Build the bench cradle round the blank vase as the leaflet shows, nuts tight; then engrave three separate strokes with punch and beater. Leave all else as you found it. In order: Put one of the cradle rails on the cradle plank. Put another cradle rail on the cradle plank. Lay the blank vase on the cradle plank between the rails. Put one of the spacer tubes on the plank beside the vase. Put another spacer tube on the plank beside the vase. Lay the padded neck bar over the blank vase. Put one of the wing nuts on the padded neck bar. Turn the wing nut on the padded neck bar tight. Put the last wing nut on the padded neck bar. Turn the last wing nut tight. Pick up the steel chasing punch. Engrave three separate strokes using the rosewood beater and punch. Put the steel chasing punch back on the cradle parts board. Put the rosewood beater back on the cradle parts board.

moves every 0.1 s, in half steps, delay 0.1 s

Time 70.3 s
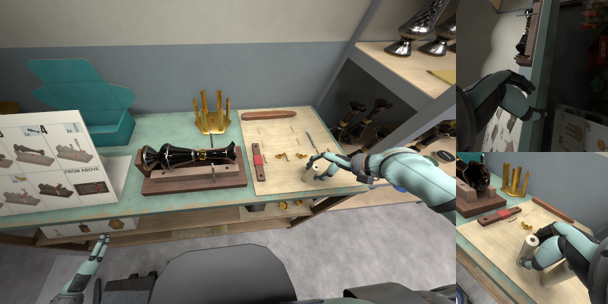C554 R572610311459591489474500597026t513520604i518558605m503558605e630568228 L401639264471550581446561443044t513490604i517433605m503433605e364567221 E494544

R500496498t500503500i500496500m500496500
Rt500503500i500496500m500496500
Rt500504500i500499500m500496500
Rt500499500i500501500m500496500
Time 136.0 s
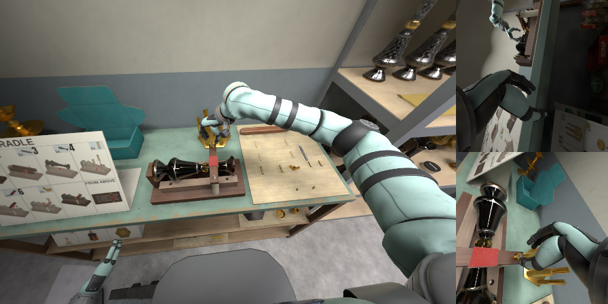C550 R486596347501600500415501553030t513518604i518560606m504561605e574561311 L401655271471550581446561443044t513490604i517433605m503433605e368580225 E494544

R588508492500530500500
R596522492500530500500e574514463
R598528492498528500500
R596530494498528500500
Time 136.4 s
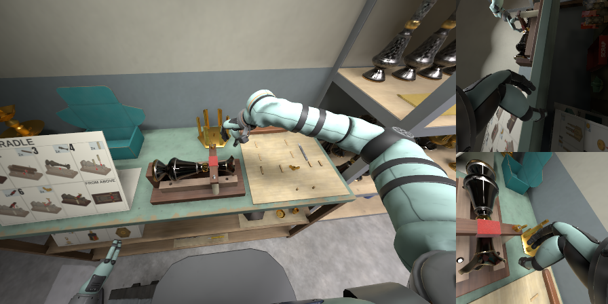C550 R505599346500600500429500570030t513518604i518560606m503561605e589562305 L400655271471550581446561443044t513490604i517433605m503433605e368580225 E494544

R596532494500528500500
R596530492500528500500
R596530492500528498500
R596530494500530498500
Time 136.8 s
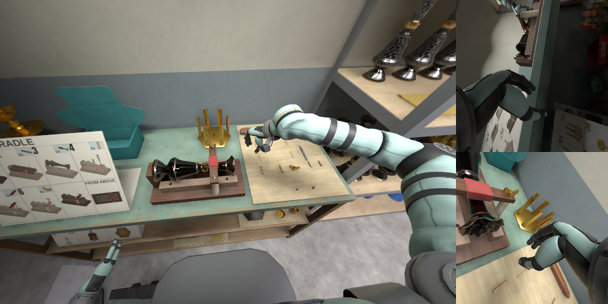C550 R526607345500600500446500584030t513518604i518560606m503561605e604563294 L400655271471550581446561443044t513490604i517433605m503433605e368580225 E494544

R596530494500530500500
R594530492500528500500
R594530492500528498500
R594530492500528498500
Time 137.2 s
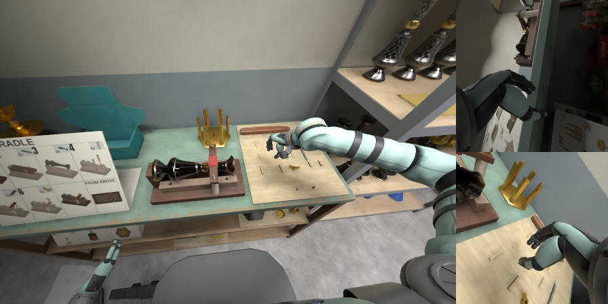C550 R547614344500600500466500594030t513518604i518560606m503561605e616562282 L400655271471550581446561443044t513490604i517433605m503433605e368580225 E494544

R594530494500528500500
R594532494500528500500
R580544492500528498500
R562552493500524498500
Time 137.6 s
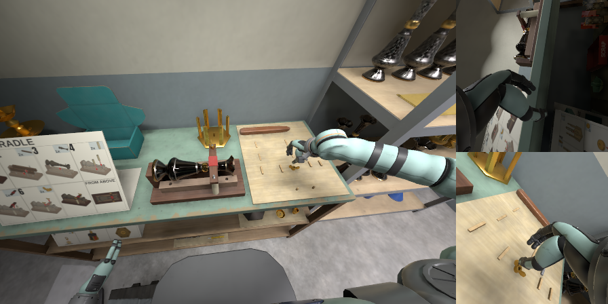C550 R568622344500600500487500599030t513518604i518560606m503561605e623559272 L400654271471550581446561443044t513490604i517433605m503433605e368580226 E494544

R536534496500514500500
hold
hold
hold
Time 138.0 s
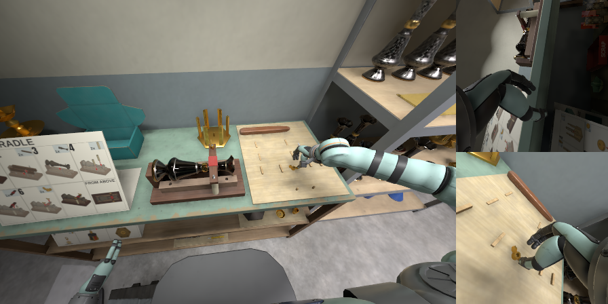C550 R574628343499600499496501600030t513518604i518560606m503561605e624561268 L400654271470550581446561443044t513490604i517433605m503433605e368580226 E494544

hold
hold
R498496498
hold
hold
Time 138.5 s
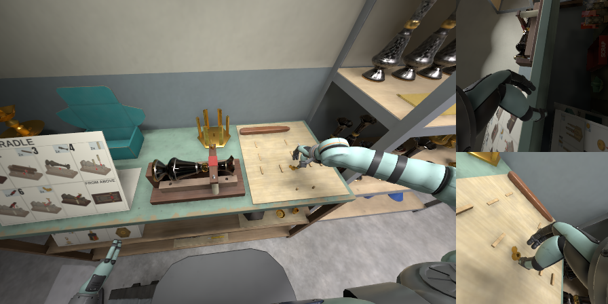C550 R574628343500600499496501600030t513518604i518560606m503561605e624561268 L400654271470550581446561443044t513490604i517433605m503433605e368580226 E494544

hold
R500522500
R498546500502498498500
R498548500
R500538500
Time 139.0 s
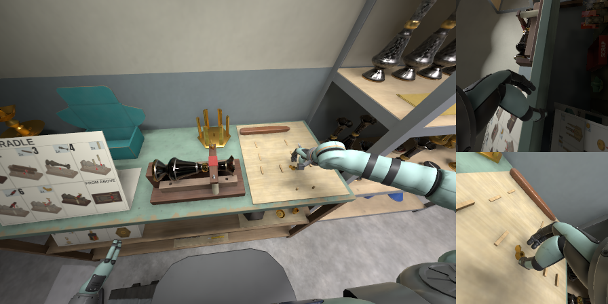C550 R574633344500600500495500600030t513518604i518560606m503561605e623565269 L400655271471550581446561443044t513490604i517433605m503433605e368580226 E494544

R502520498
R500504496
hold
hold
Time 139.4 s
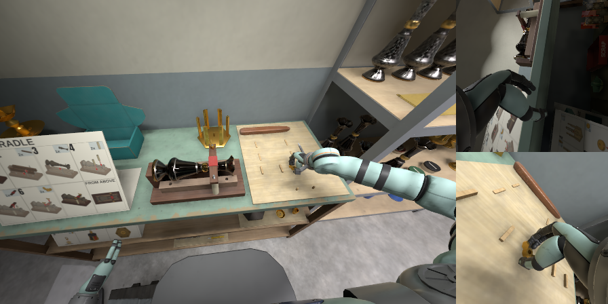C550 R574639344501600500495500600030t513518604i518560606m503561605e622569269 L400655272470550581446561443044t513490604i517433605m503433605e368580226 E494544

Rt500503500i500496500m500497500
Rt500505500i500494500m500495500
Rm500495500
Rt500504500i500493499m500495500
Rt500504500i500493499m500495500
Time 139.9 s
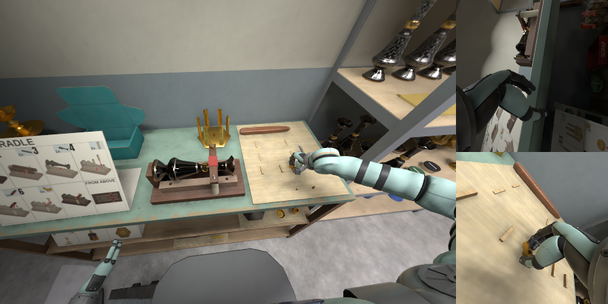C550 R574639344501600501495499600023t513522604i517558606m504557605e622569269 L400655272471550581446561443044t513490604i517433605m503433605e368580226 E494544

Rt500504500i500493500m500495500
Rt500504500m500495500
Rt500505500i500495500m500495500
Rt499500500i500494500m500495500
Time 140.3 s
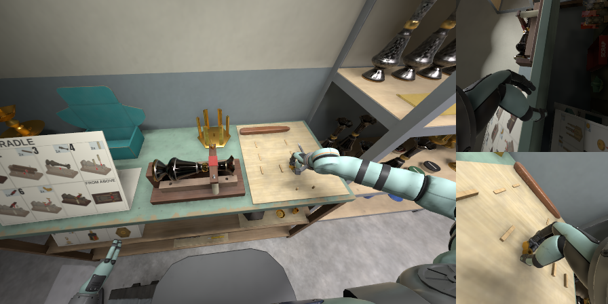C550 R574639344501600500495500600014t513525605i517551606m504551605e622569269 L400655272471550581446561443044t513490604i517433605m503433605e368580226 E494544

Ri500493500m500500499
Rt500507498i500496498m500498498
Rt501515496i500494497m500496498
Rt502522492i499490494m500494497
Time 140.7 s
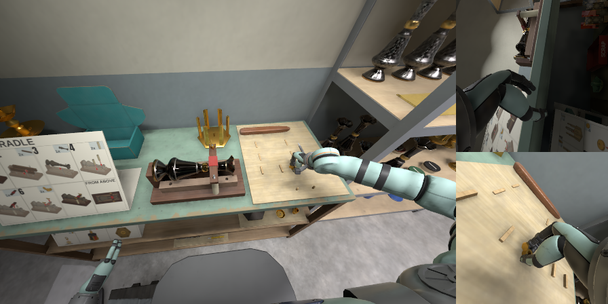C550 R574639344501600500495500600012t512524605i518547607m503550605e622569269 L400655272471550581446561443044t513490604i517433605m503433605e368580226 E494544

Ri499489495m500493498
Rt502519493m501492497
hold
hold
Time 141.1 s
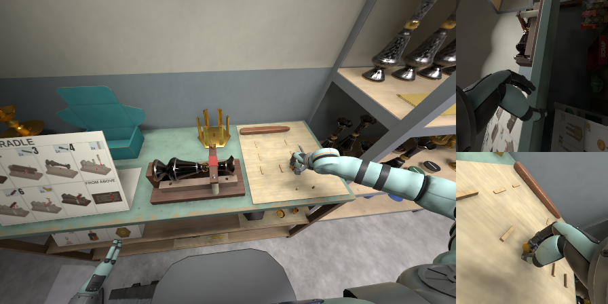C550 R574639344501600500495500600007t513528604i517546605m503550605e622569269 L400655272471550581446561443044t513490604i517433605m503433605e368580226 E494544

hold
hold
hold
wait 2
R500492498
